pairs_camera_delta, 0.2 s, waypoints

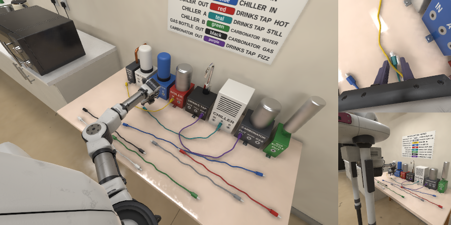R -148 -64 1037, -28 31 91, 79 -47 41, 29. Base. Camera 829, 3 -65 -76

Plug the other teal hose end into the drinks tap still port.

position x=-5 y=+4 z=+1 rotation rx=-0.2 ry=-1.0 rz=-1.2
